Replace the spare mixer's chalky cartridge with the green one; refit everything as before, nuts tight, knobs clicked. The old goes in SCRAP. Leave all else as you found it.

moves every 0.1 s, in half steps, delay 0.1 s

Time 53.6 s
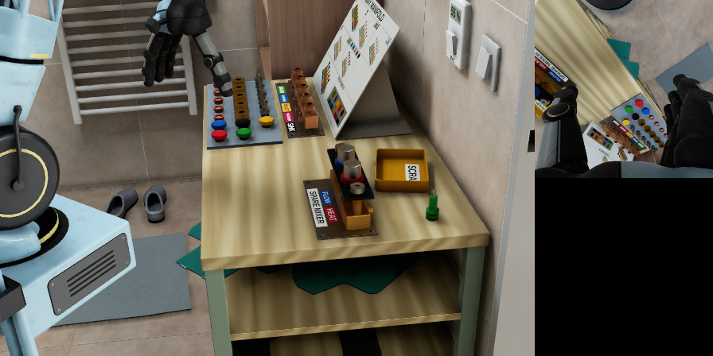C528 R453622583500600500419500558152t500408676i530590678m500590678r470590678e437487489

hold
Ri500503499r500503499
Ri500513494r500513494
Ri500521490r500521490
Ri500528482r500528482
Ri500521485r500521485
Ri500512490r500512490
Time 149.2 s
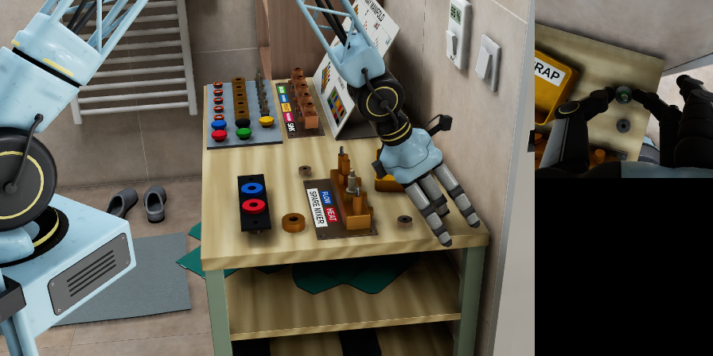C528 R568672530542590512528500404027t500474676i530595676m500523678r470595676e476514501

hold
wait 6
Rt500505498m500494498
Rt500501500m500499500
Rt500499500m500501500
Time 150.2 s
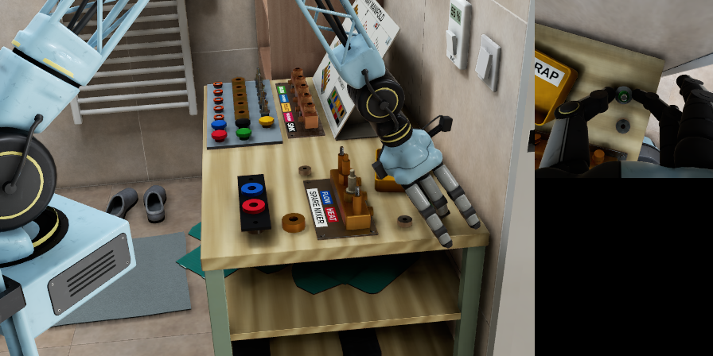C528 R568672530542590512528500404027t500474676i530595676m500524678r470595676e476514501

hold
Rt500498500m500501500
hold
Rt500495500m500504500
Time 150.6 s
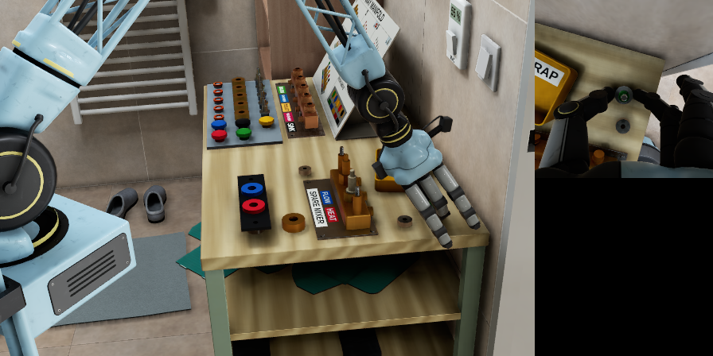C528 R568673529542590512528500404030t500472676i530595676m500526678r470595676e476515501

R500496500t500495500i500514493m500505500r500513493
R497480501t500496500i500517491m500504500r500517491
R493460501501498503500i500517490r500517490
R472434504498488510500i500516489r500514490
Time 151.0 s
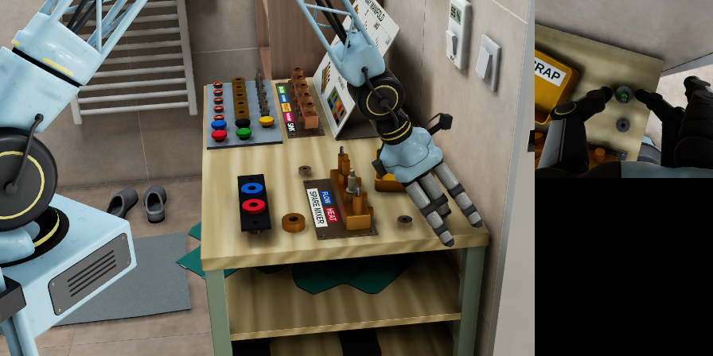C528 R568670530542590512529500404039t500468676i530607670m500530678r470609670e475514501

R449416509492478519500i500514489
R420412517487466527500i500511491r500508494
R400420524483456532500
R394448522479452535500r500507494
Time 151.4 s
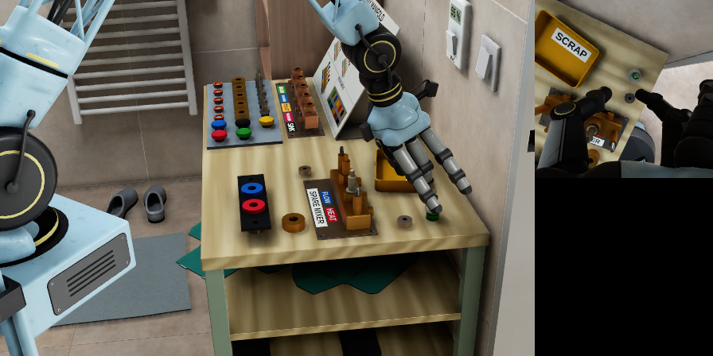C528 R555654532527595513545500411040t500467676i530622659m500530678r470615665e465503496

R393476523477452534500r500505496e477486497
R408514523478460528500r500505496
R429536516483468521500i500501500
R457546510488482514500r500505495
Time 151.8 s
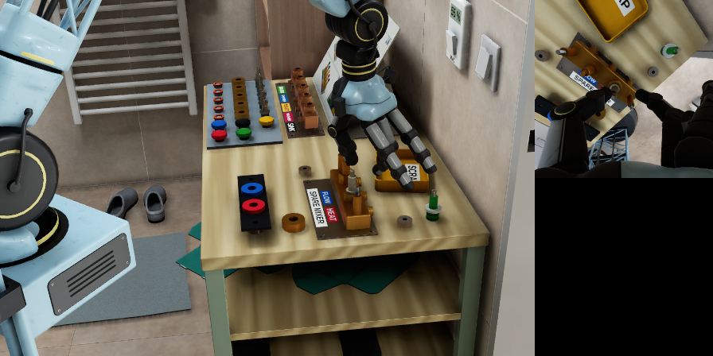C528 R535651536505600504570499429040t500467676i530624657m500530678r470621660e459499495

R483540506495492507500r500503497
R497528501
R500516500
hold
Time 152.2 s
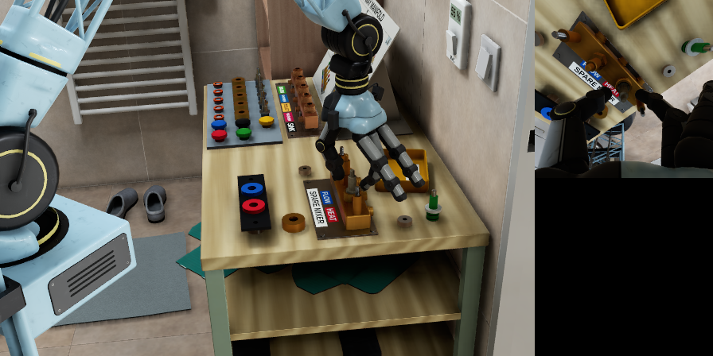C528 R531659537500600500574500433040t500467676i530625657m500530678r470624657e462503500

R500504500
hold
hold
hold
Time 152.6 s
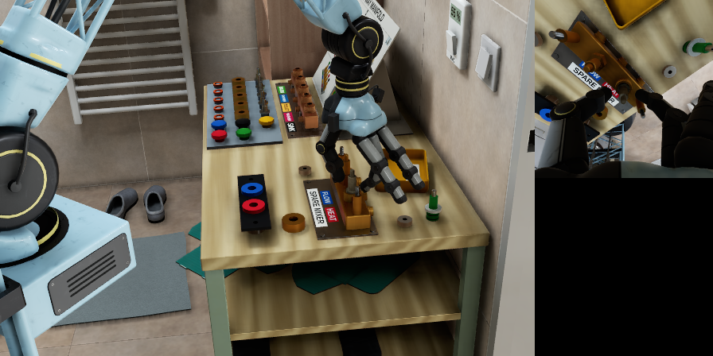C528 R531659537500600501574500433040t500467676i530625657m500530678r470624657e463504500

Rt500502500m500499500
Rt500505500m500495500
hold
Rt500505500m500495500
Rt500505500m500495500
Rt500505500m500495500
Rt500505500m500495500
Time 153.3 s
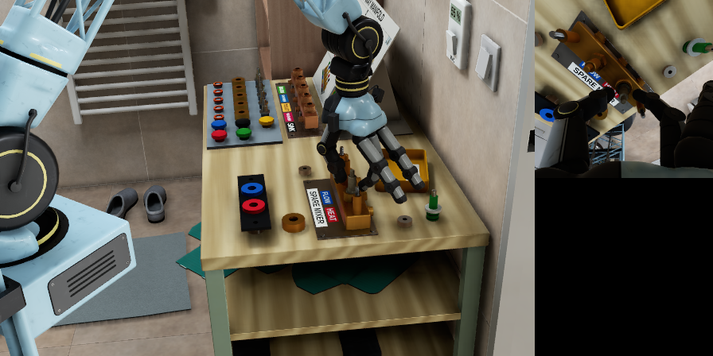C528 R531659537500600501574500433029t500473676i530625657m500525678r470624657e463504500

Rt500505500m500495500
Rt500505500m500495500
Rt500505500m500495500
Rt500505500m500495500
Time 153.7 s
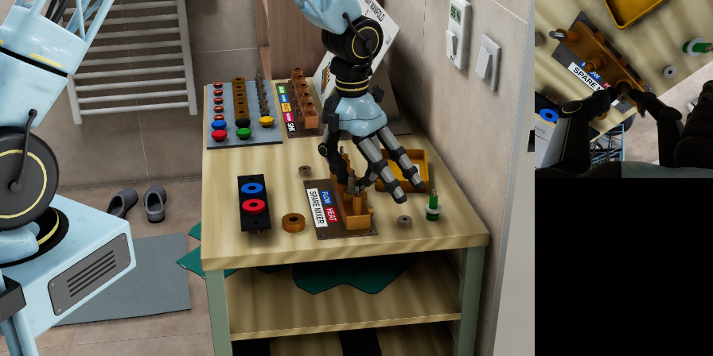C528 R531659537500600501574500433017t500478676i530625657m500519678r470624657e463504500

Rt500502500m500495500
Rt500506497i500499501m500490496r500499501
Rt500518491i500496504m500472485r500494505
R498496499t500530484i500493506m500457472r500493506
R498490499t500532482i500491507m500454469r500492506
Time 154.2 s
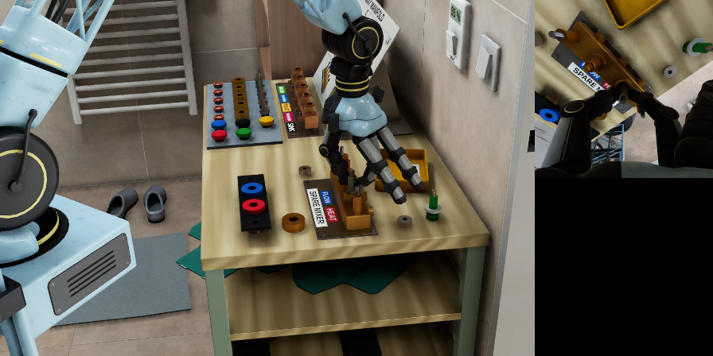C528 R531660537500600500574500433010t500482675i530623658m500515677r470622659e463504500

R500482500t500532483i500490508r500492506
R500476500i500493505m500454469r500492506
R500472500i500496502r500492505
R500468500i500498501r500492505
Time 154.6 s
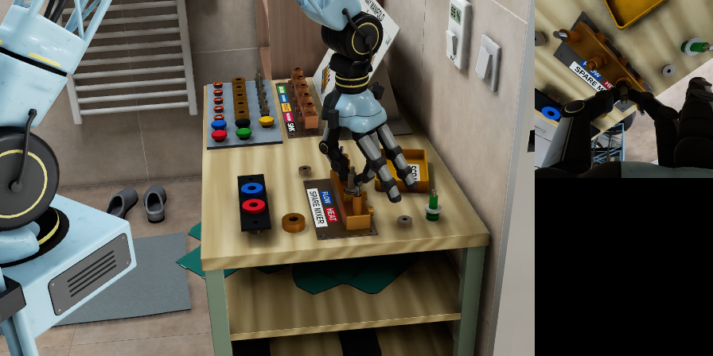C528 R531657537500600500574500433009t500483675i530610669m500515677r470613666e462503499

R500456500i500496503r500492505
R502456501500498500500i500493504r500492505
R507474509500486500500i500494503r500492505
R516492519499470502500i500499500r500492504
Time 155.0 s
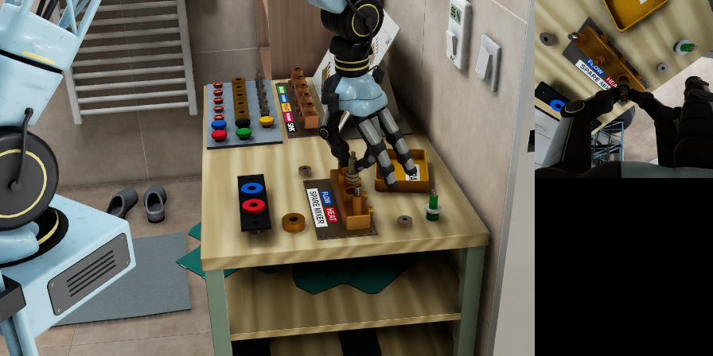C528 R531649537501600501575500434008t500483675i530604672m500515677r470603672e458499497

R527500535499448502500i500498501
R538500546500428500500i500495502
R547500558500410500500i500495503m500453469r500497501
R553500565500400500500
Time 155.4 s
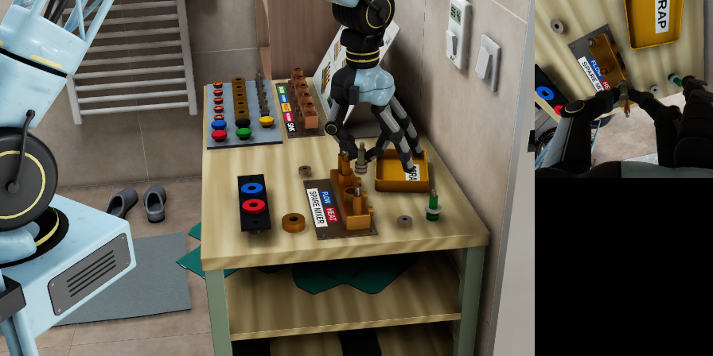C528 R537649545500600500595500470008t500483675i530600674m500515677r470596676e463502497

R556500568501396498500i500496502
R554500568501398498500i500498501e562546495
R553498565501398498500e562550495
R554500563502400501500i500499500
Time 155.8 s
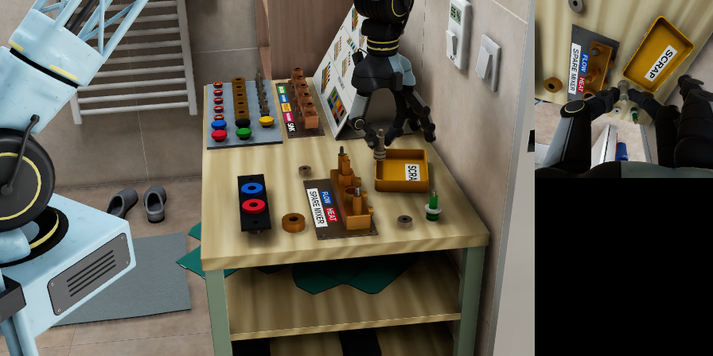C528 R549649559500600499590501543008t500483675i530597676m500515677r470595676e475511497

R549510561502406501500
R544526557503414499500
R535538542501434498500i500498500
R522538526501458498500
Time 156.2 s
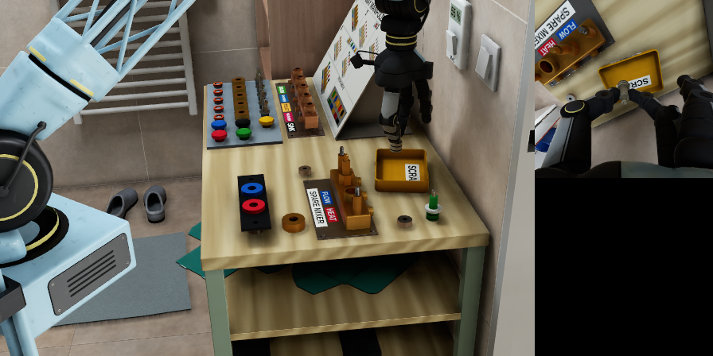C528 R559652571499600500545501589008t500483675i530596676m500515677r470595676e488524498

R511528515501478498500
R505516509503488499500
R502508505
R500502500500498500500
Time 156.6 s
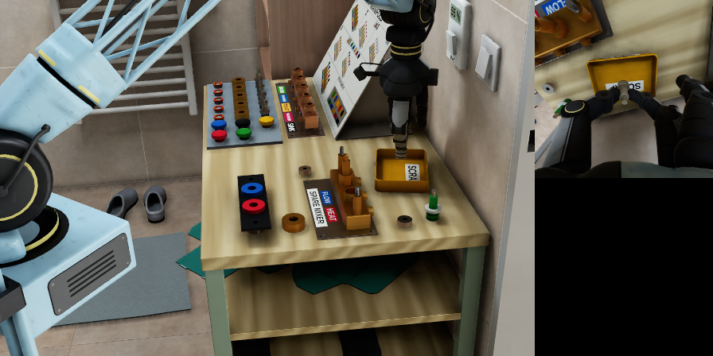C528 R561658574499600500530500595008t500483675i530594676m500515677r470595676e492531500

hold
R500500500
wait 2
R498502499
R499516497503500499500
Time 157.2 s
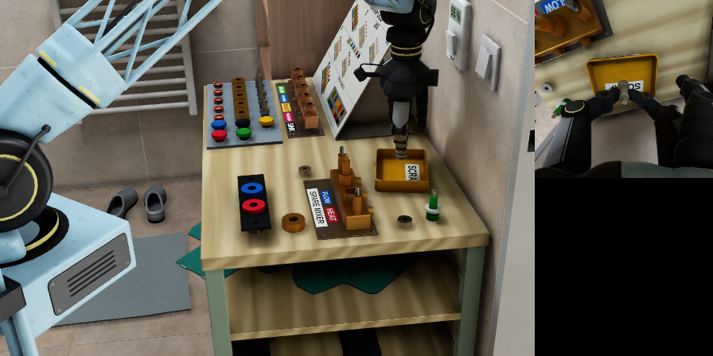C528 R561658574499600500530500595008t500483675i530594676m500515677r470595676e492532500

R501532498505500498500
R501542498505500498500
R500540500
R498530499
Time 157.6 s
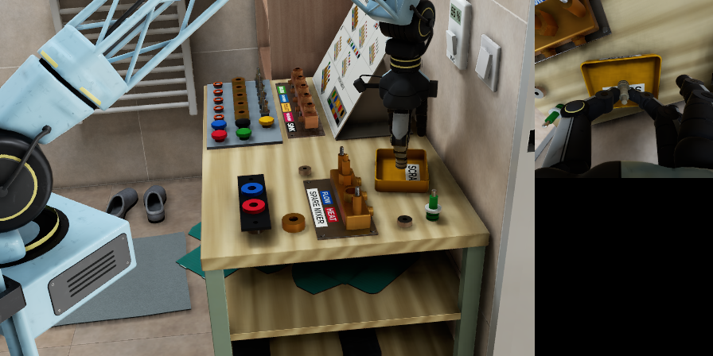C528 R561665574500600502530498595008t500483675i530594676m500515677r470594676e494533500

R500516500
R500506500
R500502500
hold
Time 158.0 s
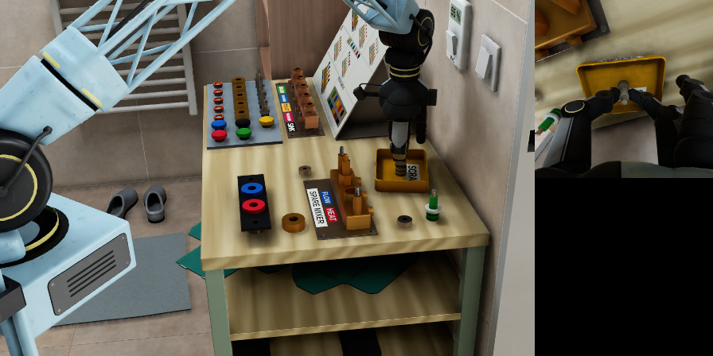C528 R561668574501600503530497595008t500483675i530594676m500515677r470594676e495535501

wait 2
Rt500516493m500474487
Rt500500501m500499500
Rt500499500m500501500
R500502500
Rt500499499
Ri500502499m500500499r500502499
R500500500t500495500i500504498m500505500r500504498
R500496500t500493500i500514493m500507500r500515492
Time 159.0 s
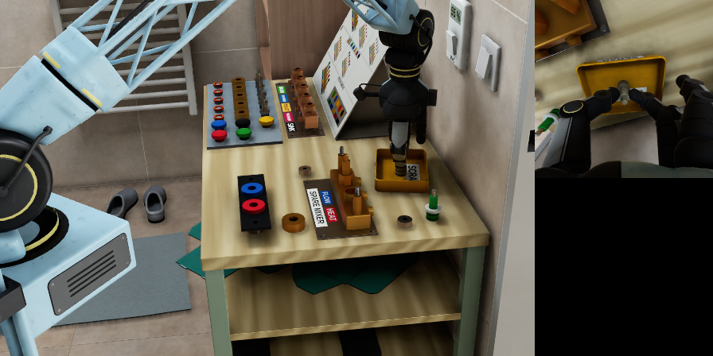C528 R561668574501600503530497595014t500480675i530594676m500517678r470595676e495535501

R500480500t500492501i500522488r500520488
R498460499t500496501i500521488r500520488
R491438494502506501500i500515490m500501500r500516489
R484426487501514503500t500501500i500509492r500510492
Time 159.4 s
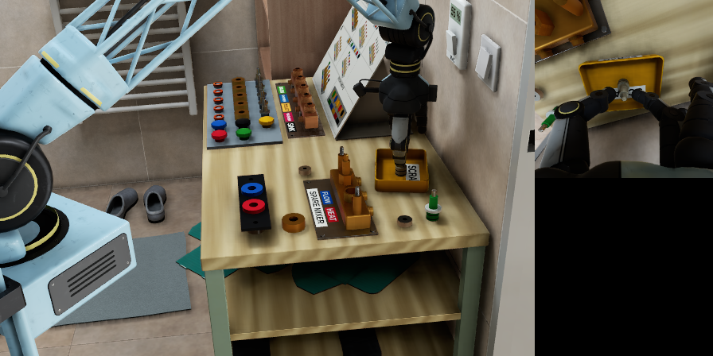C528 R561664574501600503530497595027t500474675i530614666m500524678r470613666e494533500

R469432475500530504500t500501500i500506495m500499500r500506495
R452448463501544507500
R442472452503560508500r500502498
R438490440505572509500i500504496r500501499
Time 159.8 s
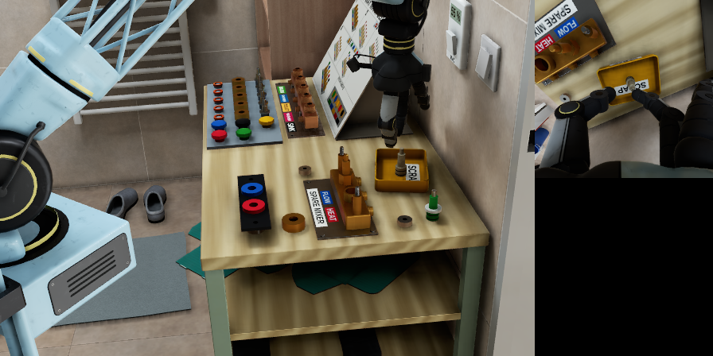C528 R555651569499600504548497587026t500474676i530621660m500524678r470624658e487521495

R443500433507584509500i500502498
R451500430509592510500i500502498
R464500429511598509500i500504497
R481500430514602508500e462456465
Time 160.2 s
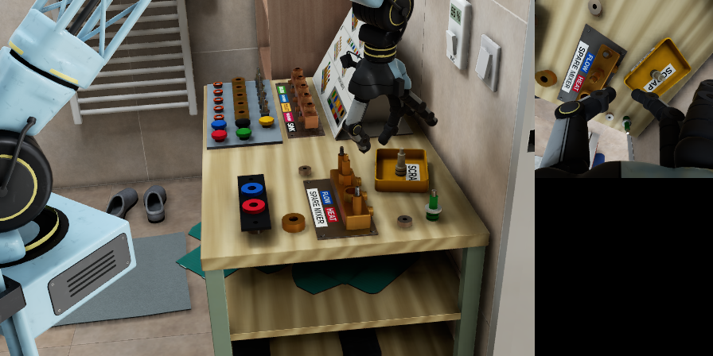C528 R543650556498599511589497546026t500474676i530622659m500523678r470625657e477508489

R502500432514604503500i500502498e466464473
R519500437514604502500
R538500444514602497500
R555502449510598496500
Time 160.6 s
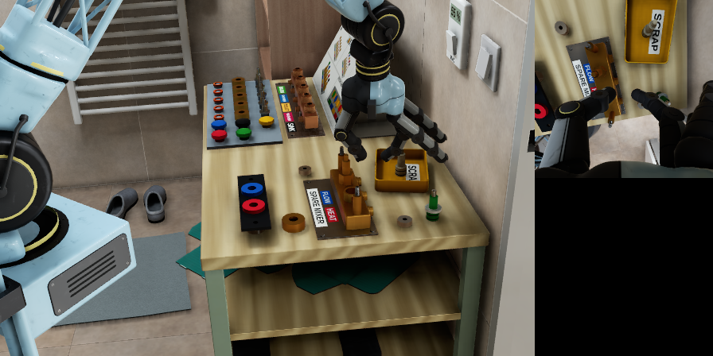C528 R543650543507598520596499473026t500474676i530625657m500523678r470625657e469500484

R567500458509590493500
R574502467507582492500
R573512474506570491500
R568524480503556493500
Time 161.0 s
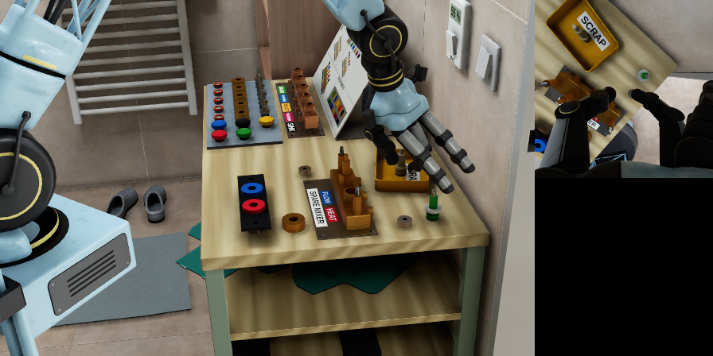C528 R556650533523596517559500419026t500474676i530625657m500523678r470625657e465500490

R550530488500538494500
R531528493500522496500
R514520497499512497500
R509514499499506497500
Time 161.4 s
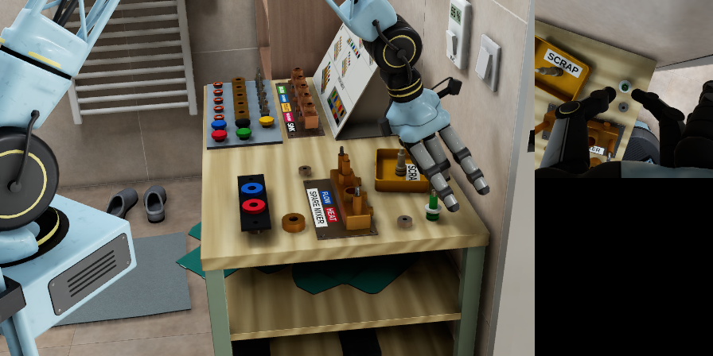C528 R567655530531594511531501405026t500474676i530625657m500523678r470625657e467507500

hold
hold
R500500500500500500500
hold
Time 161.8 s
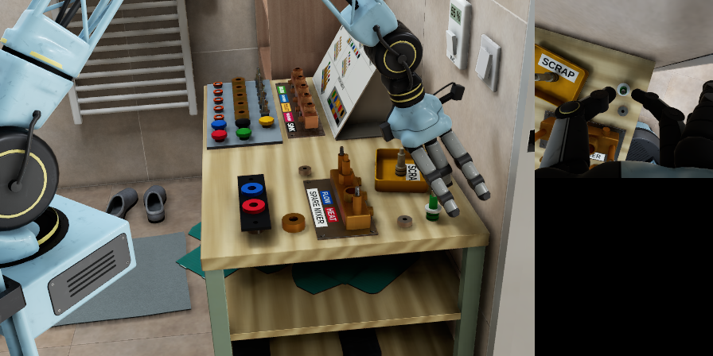C528 R568657529532594510528500404026t500474676i530625657m500523678r470625657e467508503

hold
hold
R500518500
R499536502t500505499i500497502m500492498r500497503
R499548502t500501500i500500499m500499500r500500501
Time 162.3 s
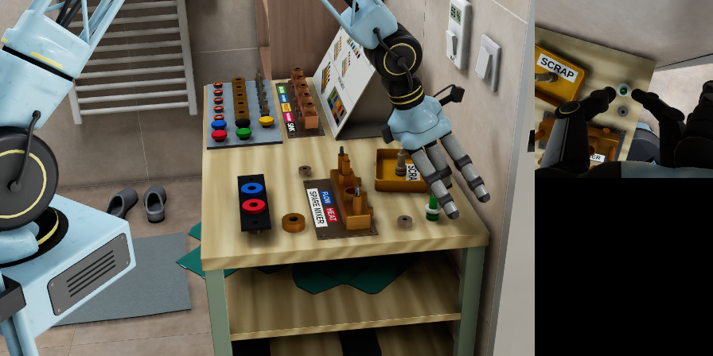C528 R568659529532594510528500404025t500474676i530625657m500523678r470625657e468509503

R500542500t500504499i500499501m500494499r500499501
R498530499t500500501i500502498m500503501r500501499
R500518500m500502501
hold
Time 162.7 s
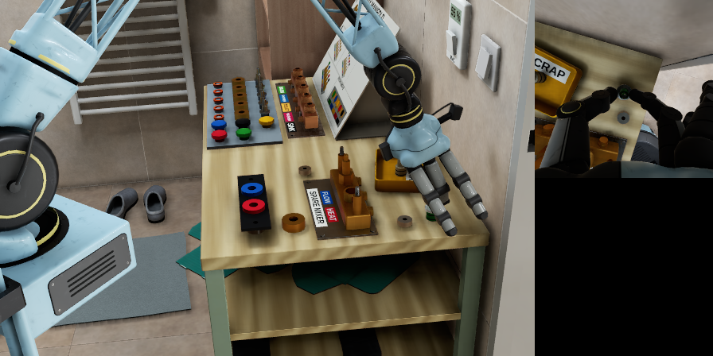C528 R568667530532594510528500404019t500477676i530624657m500519677r470623659e472513504

Rt500499500
R500500500
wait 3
Rt500504500m500497500
R499500497t500505500m500495500
Rt500505500
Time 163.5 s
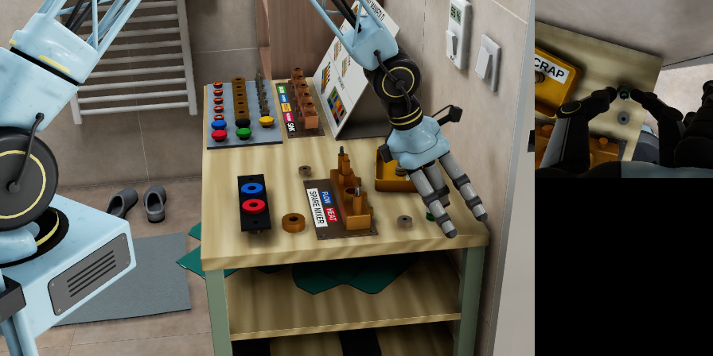C528 R568668530532594510528500404022t500476676i530624657m500521678r470623659e473514504

Rt500505500m500495500
Rt500505500m500495500
Rt500506498i500500501m500491497r500501499
Rt500518492i500498503m500472486r500498502
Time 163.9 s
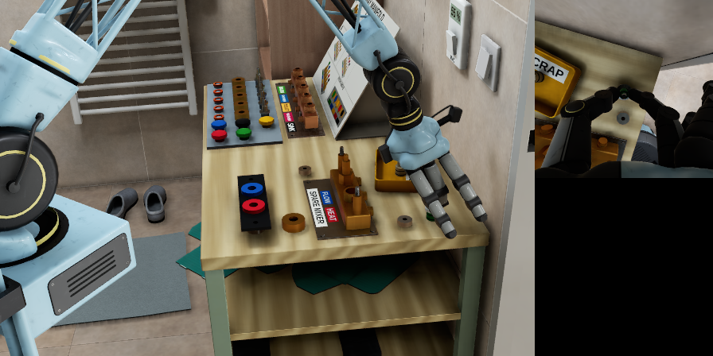C528 R568668529532594510528500404013t500481676i530624656m500517679r470623659e473514504

Rt500529484i500493506m500456472r500494505
R500498500t500532482i500493506m500453468r500491507
R497492501500498500500t500532482i500492506m500452468r500491507
R475472503500490500500t500531483i500492506r500493505
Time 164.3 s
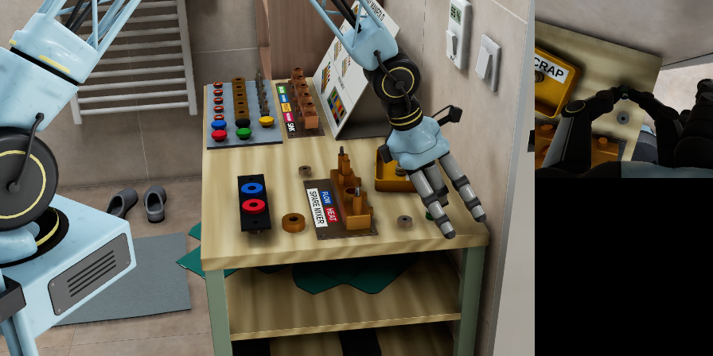C528 R568668529532594510528500404008t500484675i530619662m500515677r470614666e473514504

R446452504498480499500i500492506
R409430506496468498500i500492505r500499501e427430466
R381426510496456498500i500492505e405422468
R366442510496450498500i500492505
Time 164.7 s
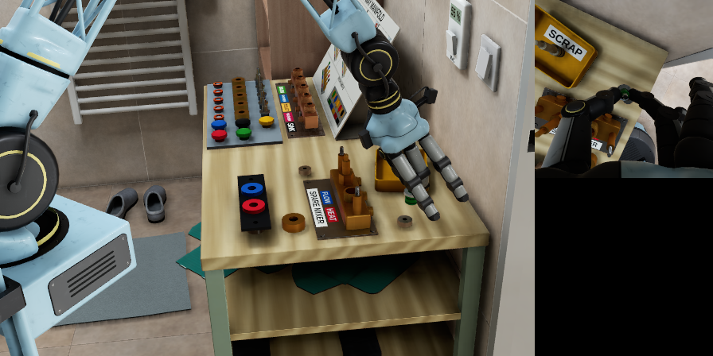C528 R555657531531594514545498410008t500484675i530610668m500515677r470607671e465505499

R368468511496450498500i500492505
R400490507496462498500i500492505
R437498507497476501500
R466500503499486502500
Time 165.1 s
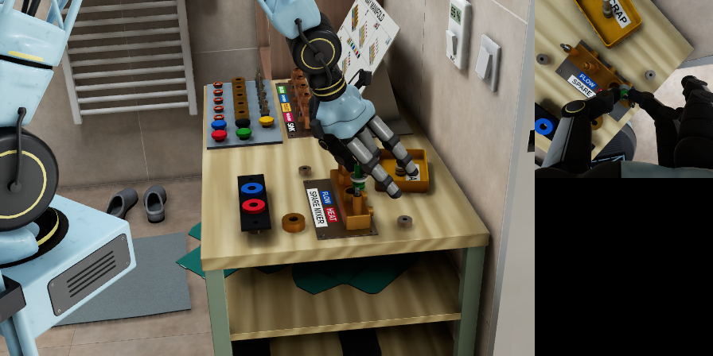C528 R531651533528594520569495428008t500484675i530600674m500515677r470608670e451492489

R480502502499492502500
hold
hold
R500500500
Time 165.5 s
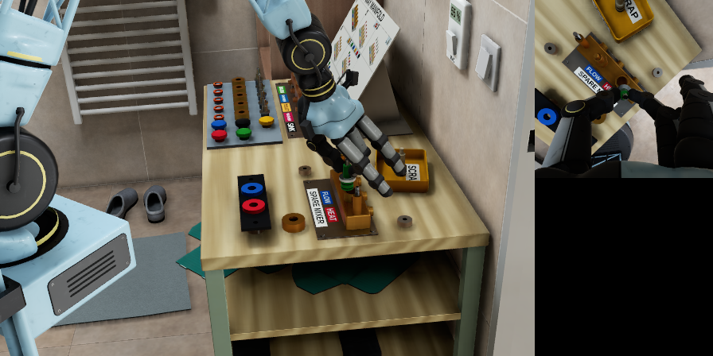C528 R527651533527594521573495432008t500484675i530598675m500515677r470608670e450491487

hold
hold
R500498500
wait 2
R506500507
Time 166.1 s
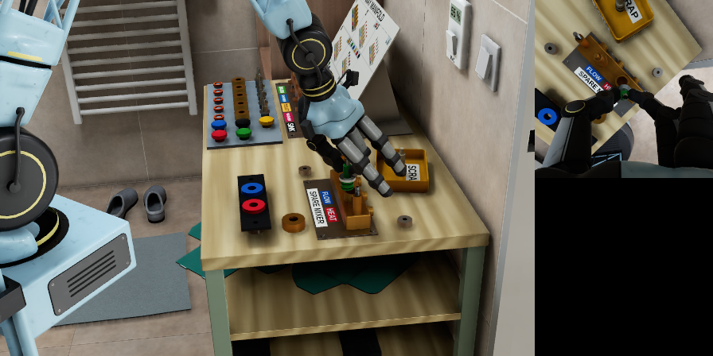C528 R527651533526594521573495432008t500484675i530598675m500515677r470608670e450491487

R511502515
R514502519
R513504516502498501500
R507508509
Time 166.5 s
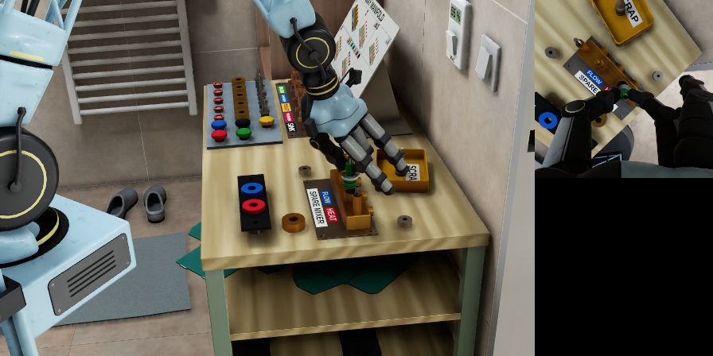C528 R529651536526594521573495432008t500484675i530598675m500515677r470608670e451492489

R504516502
R500518500
R500518500
R500516500
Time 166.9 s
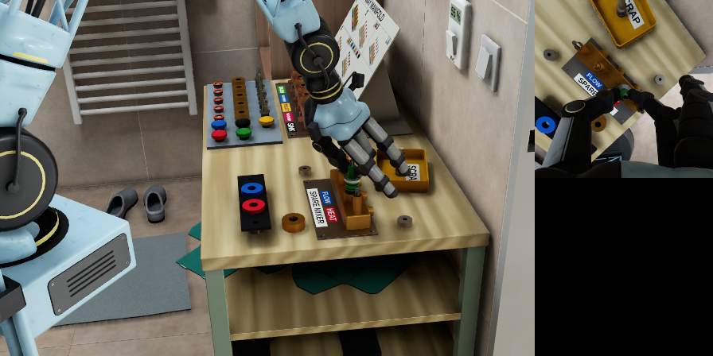C528 R530654537526594522573496432008t500484675i530598675m500515677r470608670e454494489

R500512500
hold
R500506500
hold
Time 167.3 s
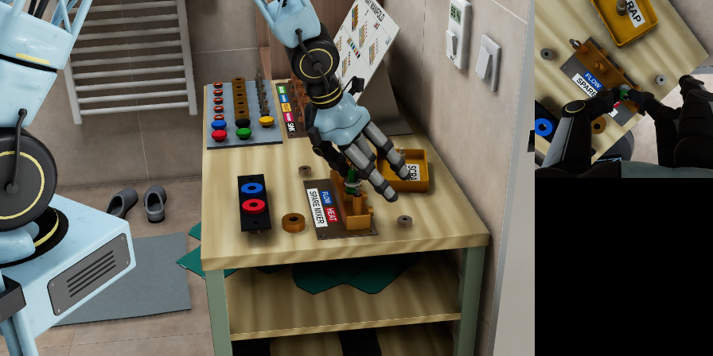C528 R530656537526594522573496432008t500484675i530598675m500516677r470608670e456495489

hold
R500512500
R500518500
R500524500
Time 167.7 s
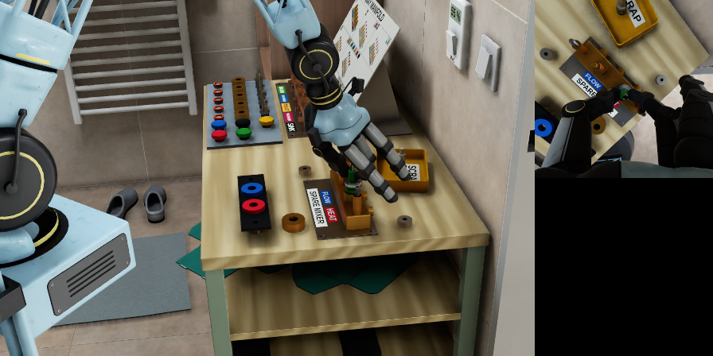C528 R530656537526594522573496432008t500484674i530598675m500516677r470608670e456495489

R498526499
R498530499t500529484r500499500
R500530500
R500528500
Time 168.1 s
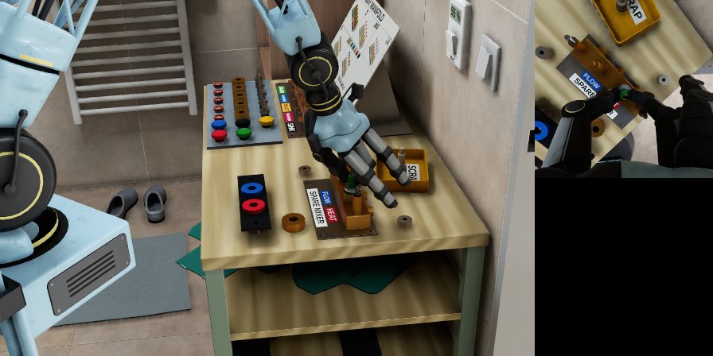C528 R530659537526594523573496432008t500484674i530598675m500516677r470607671e458496489

R500526500t500530484m500452470r500495503
R500528500r500493504
R500530500
hold
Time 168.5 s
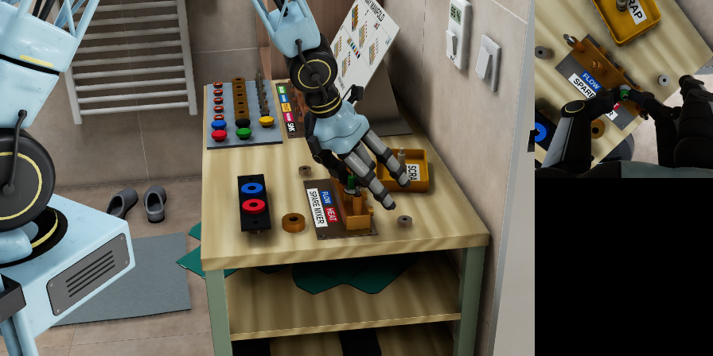C528 R530660537527594523573496432008t500484674i530598675m500516677r470602673e460497489

Rr500497501
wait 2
R500514500t500516493m500473488
R500502500t500501500m500499500r500501500
R500500500t500499500m500500501
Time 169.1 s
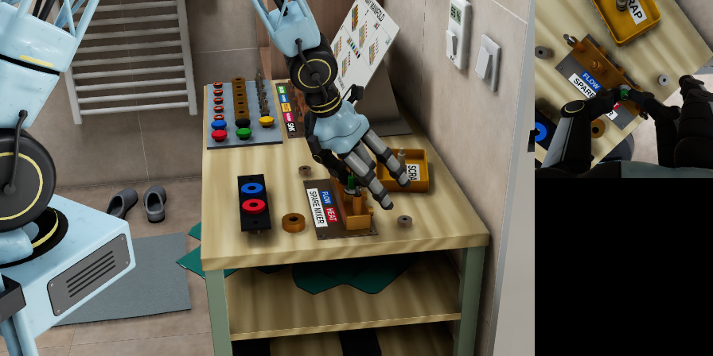C528 R530659537526594523573496432009t500484674i530598675m500516677r470598675e459496489

Rm500499500r500501500
Rt500500499m500499499
Rt500500499m500500499
R500500500t500496499i500502499m500504499r500502499
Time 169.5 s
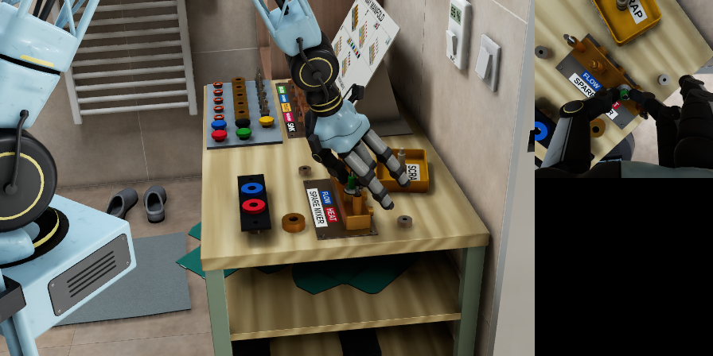C528 R530659537526594522573496432013t500482674i530598675m500518678r470600675e459496489

R500496500t500489501i500514492m500510500r500513492
R500482500t500482501i500515491m500514500r500515491
R498468499499502502500t500484502i500514491m500514501r500515490
R488456497497508503500t500485501i500507495m500512500r500512491
R474458496493516506500t500492501i500513490r500506495e437478522
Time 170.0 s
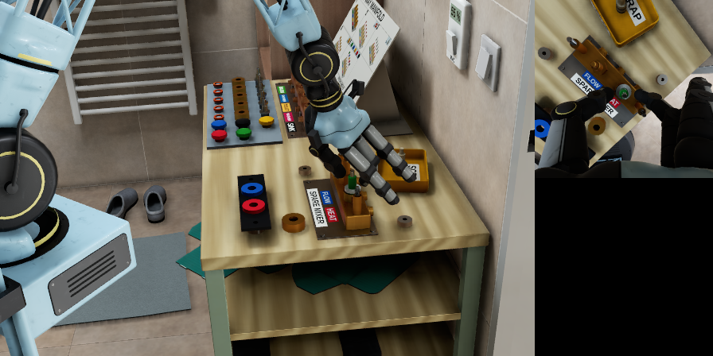C528 R530656537525594522573496432039t500468675i530612668m500530678r470614666e456495489

R452480491490526513500i500511491r500505495e442486530
R442506483489534517500t500498500m500502500r500505496e454498538
R430528482486542523500i500504496e468508545
R417552477487550527500i500502498r500504497
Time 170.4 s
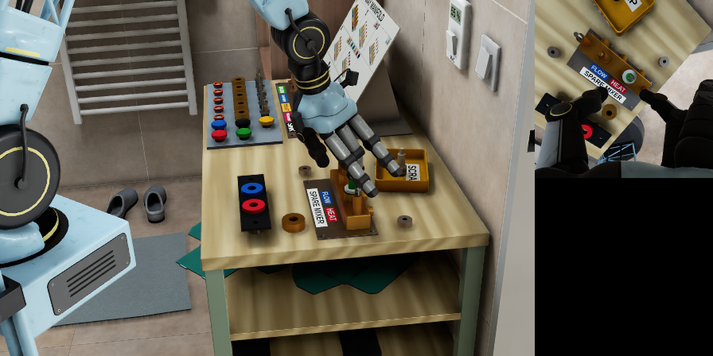C528 R522651535521597513561498421054t500461676i530622659m500538678r470617664e444492495

R413568475488552530500r500505496
R430562480492542525500i500504496r500504496
R456540486495528517500i500504496
R476524490498514510500r500503497
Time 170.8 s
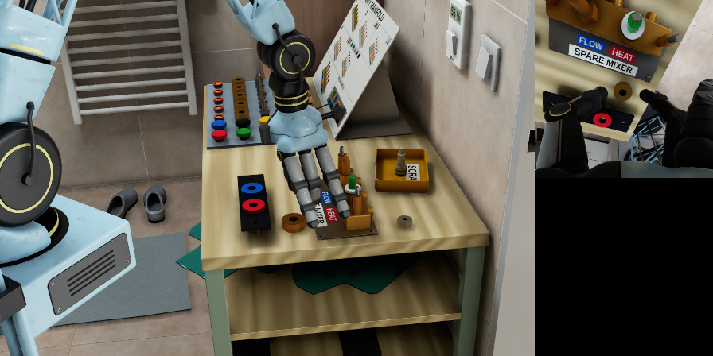C528 R505663530505600501531500405055t500460676i530622660m500538678r470622659e443496505

R486514497500508506500i500504496r500505496
R494508500i500503497
Rr500503497
hold
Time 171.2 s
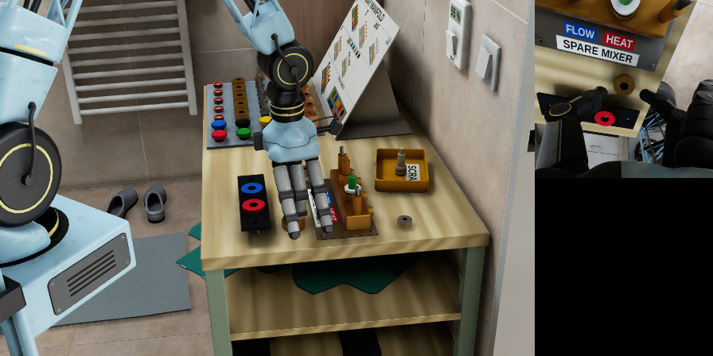C528 R501666529500600500523500403055t500460676i530622660m500538678r470624657e445498506

hold
Ri500503497
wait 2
R500514500i500504496
R500528500t500504499i500504497m500495499r500498501
R500538500t500501500i500505496m500499500r500500501
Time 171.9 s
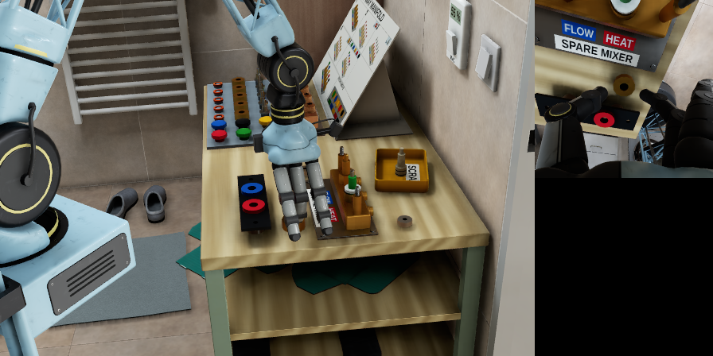C528 R501668529500600500523500403055t500460676i530620661m500538678r470625657e446498507

R500534500t500504500i500504496m500495500r500499501
R500524500t500499501i500502498m500501501r500501499
R500514500i500502498
R498506499i500505496
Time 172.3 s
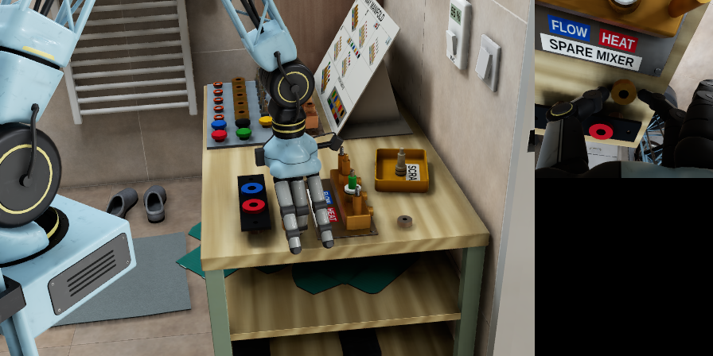C528 R502674529500600500523500403050t500462676i530621660m500535678r470624657e450502510

R498504499t500499500
Ri500503497m500501500r500501500
hold
Ri500499500
